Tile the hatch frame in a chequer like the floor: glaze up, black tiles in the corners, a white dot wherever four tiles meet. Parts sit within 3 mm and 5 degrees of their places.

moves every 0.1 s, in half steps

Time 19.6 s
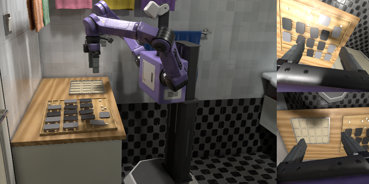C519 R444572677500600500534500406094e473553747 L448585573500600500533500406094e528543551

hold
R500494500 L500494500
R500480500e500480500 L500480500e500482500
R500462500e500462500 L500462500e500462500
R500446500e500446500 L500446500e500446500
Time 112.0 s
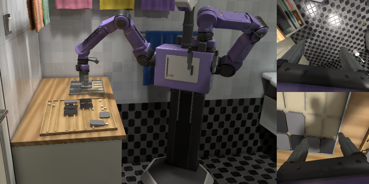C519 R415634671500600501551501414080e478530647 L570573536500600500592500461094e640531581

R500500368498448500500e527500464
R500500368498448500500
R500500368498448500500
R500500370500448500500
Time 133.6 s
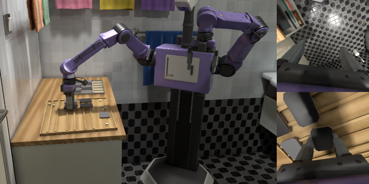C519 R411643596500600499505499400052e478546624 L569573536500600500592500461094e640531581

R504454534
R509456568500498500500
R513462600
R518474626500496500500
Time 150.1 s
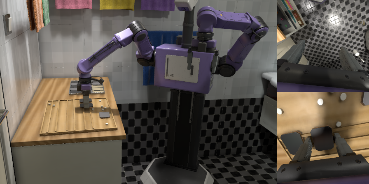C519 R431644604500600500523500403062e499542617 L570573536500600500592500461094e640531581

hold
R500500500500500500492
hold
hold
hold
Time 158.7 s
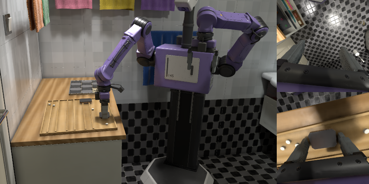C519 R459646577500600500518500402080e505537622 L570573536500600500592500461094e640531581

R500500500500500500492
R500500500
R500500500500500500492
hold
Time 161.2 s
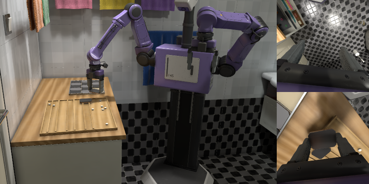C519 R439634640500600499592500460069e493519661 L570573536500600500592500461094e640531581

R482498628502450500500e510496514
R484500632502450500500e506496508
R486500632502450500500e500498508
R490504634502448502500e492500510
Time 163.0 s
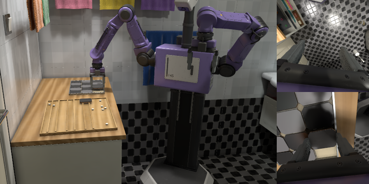C519 R435644685500600500598500519069e483522667 L570573536500600500592500461094e640531581

R500512500e488506488
R502510500500502500510e490506486
R502506500e494506490
Re496504496
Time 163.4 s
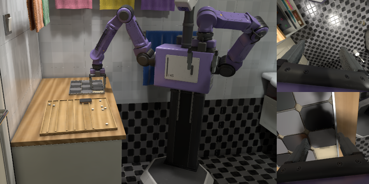C519 R435645685500600500598500518079e481523665 L570573536500600500592500461094e640531581

R500502500
hold
hold
hold
R500486500e510498486
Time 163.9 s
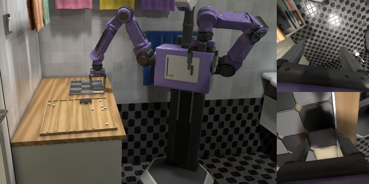C519 R435646685500600500598500518079e481523665 L570573536500600500592500461094e640531581

R500472500500500500492e520496470
R500456494500504500500e531494454
R498450484500510500492e537492449
R496450468500522500500e539494445
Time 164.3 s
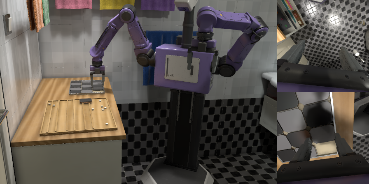C519 R435639684500600500599500515063e485522659 L570573536500600500592500461094e640531581

R493458452500532500500e535498443
R491472440500542500500e529504442
R491484432498546500500e523510444
R491492430498548500500
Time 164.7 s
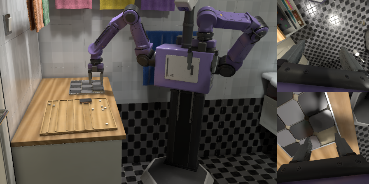C519 R434634675500600500600500493063e490522650 L570573536500600500592500461094e640531581

R489496430498548500500
R489498430500550500500
R491500430500550500500
R489500430500550500500
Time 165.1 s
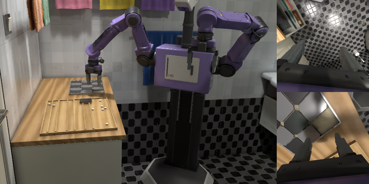C519 R432634663500600500594501466063e493525642 L570573536500600500592500461094e640531581

R491500430498548500500
R491500430498548500500e513522456
R491500430498548500500
R491500430500548500500
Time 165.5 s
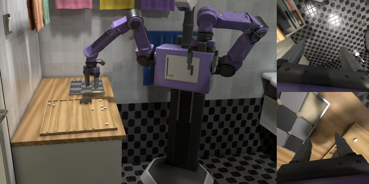C519 R431634652500600500582500442063e495528634 L570573536500600500592500461094e640531581

R489500430500548500500
R489500430500550500500
R489500430498550500500
R491500430498550500500e512524466
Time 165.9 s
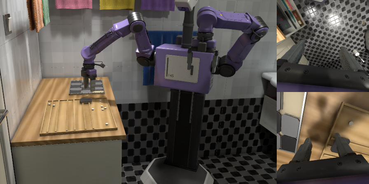C519 R429634641500600500563501422063e497532629 L570573536500600500592500461094e640531581

R491502430498548500500e512526468
R489504430500548500500e510526468
R491508432500548500500e506526470
R491512436498544500500e502524474
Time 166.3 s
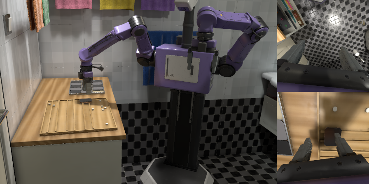C519 R427635630500600501540501408063e499536623 L570573536500600500592500461094e640531581

R493516446498538500500
R493520458498530500500
R496522472500520500500
R498522484500512500500
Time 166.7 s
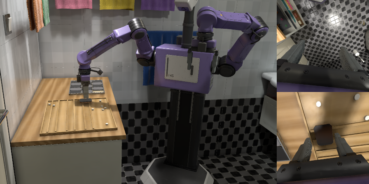C519 R426638624500600500525500403063e499540620 L570573536500600500592500461094e640531581

R500522494
R500516498
hold
hold
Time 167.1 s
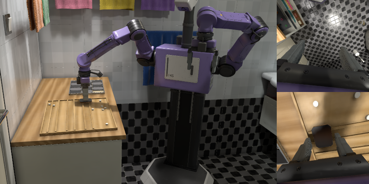C519 R426641623500600500523500403063e498541619 L570573536500600500592500461094e640531581

hold
hold
R500510500
R500520500
R498524500
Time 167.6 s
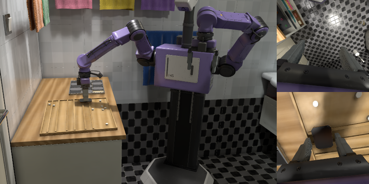C519 R426642623500600500523500403063e497541619 L570573536500600500592500461094e640531581

R498520500
hold
hold
hold
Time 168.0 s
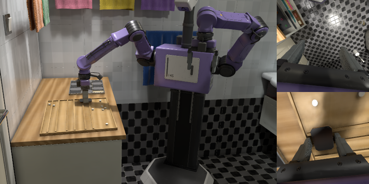C519 R426644623500600500523500403063e496542619 L570573536500600500592500461094e640531581

R500500500500500500492
hold
R500500500500500500492
R500500500500500500492
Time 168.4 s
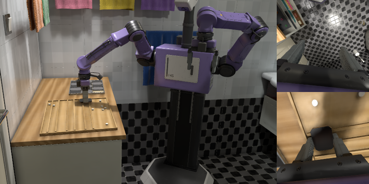C519 R426644623500600500523500403053e496542619 L570573536500600500592500461094e640531581

hold
hold
R500500500500500500492
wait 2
R500486500
R502472502
R504460514e518484510
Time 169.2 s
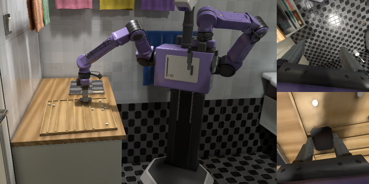C519 R426642623500600500523500403052e496542619 L569573536500600500592500461094e640531581

R510454532e520478514
R517456568500502500500e518472522
R523462600e514464530
R530476626500504500500e506466534
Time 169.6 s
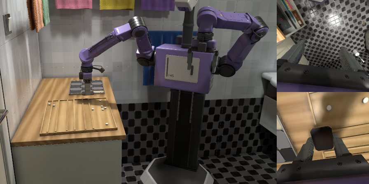C519 R429635634499600500523500403052e499537622 L570573536500600500592500461094e640531581

R534488640500504500500e497468536
R536500645500504500500e485472536
R536508643502504500500e475476538
R534518632502504498500e463484537
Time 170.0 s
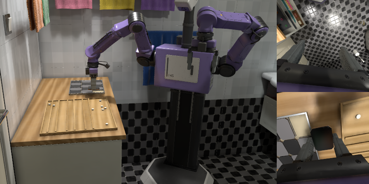C519 R434635656499600499521499402052e498532628 L570573536500600500592500461094e640531581

R530526616e456490533
R523532588502502500500
R515534562502502500500
R508532534
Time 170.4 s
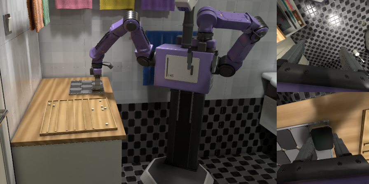C519 R437640670500600500519500402052e491531633 L570573536500600500592500461094e640531581

R504528516
R502520506
hold
hold
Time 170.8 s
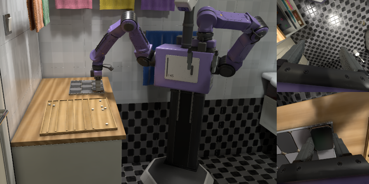C519 R438643671500600500519500402052e488531634 L570573536500600500592500461094e640531581

hold
hold
R500504500
R500510500500502500500
R500514500
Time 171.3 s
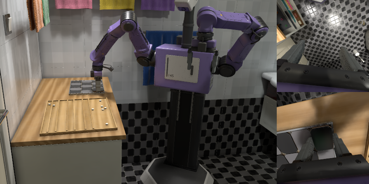C519 R438644671500600500519500402052e487532635 L570573536500600500592500461094e640531581

R500512500500502500510
R500508500
hold
hold
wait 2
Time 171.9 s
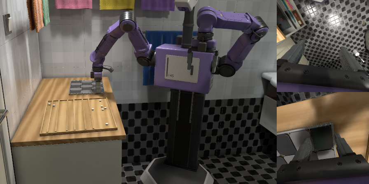C519 R438646671500600500518500402062e486532635 L570573536500600500592500461094e640531581

R500486502
R498474500500500500492
R490466490498498502500
R476470474498498504492e520500488
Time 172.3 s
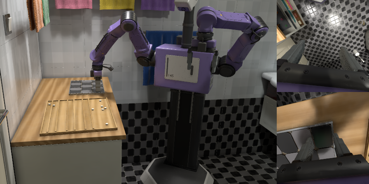C519 R437643671500600500518500402054e488531635 L570573536500600500592500461094e640531581

R449474449498498506500
R425482423498498508492
R405488403498498510500
R394492393498498512492e482532470
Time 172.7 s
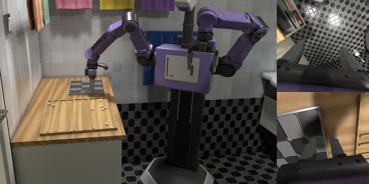C519 R427639661496600499519500402038e489533632 L570573536500600500592500461094e640531581

R392496390498498512500e476538468
R390498390496498512496e470542470
R390500388496498512500e466544474
R390500388496496512500e462548477
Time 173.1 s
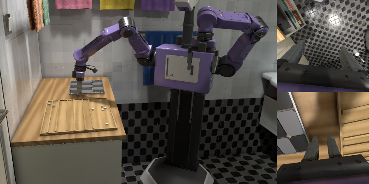C519 R410639644490599498520500402026e485539627 L570573536500600500592500461094e640531581

R388500388496496514500e458552479
R388500388496498514500e454558481
R388500388496498514500e450562485
R390502390496498514500e446568489
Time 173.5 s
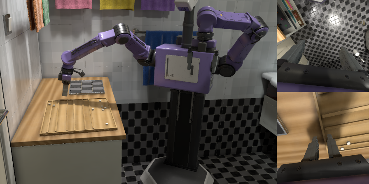C519 R393639626483599497522500402026e477548623 L570573536500600500592500461094e640531581

R401504399496498512500e448568495
R413504413496498512500
R435504435
R453506457498498508500
